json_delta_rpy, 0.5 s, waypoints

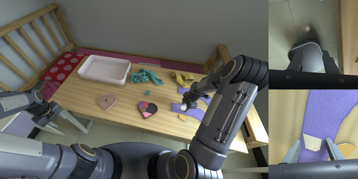R 447 -354 23, 0 0 -100, -100 -8 0, 56. L 262 418 162, 0 0 -100, 89 -46 0, 43. Base. Camera 46 3 748, 60 2 -80, 3 -100 0

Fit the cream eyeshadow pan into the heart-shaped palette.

{"right": {"position": {"x": 0.9, "y": 0.1, "z": -5.7}, "rotation": {"roll": -0.1, "pitch": -0.4, "yaw": -0.1}, "grip": 0.36}, "left": {"position": {"x": 0.2, "y": -0.2, "z": 0.1}}, "base": {"forward": 0.3, "left": 0.0, "turn_left": 0.0}}
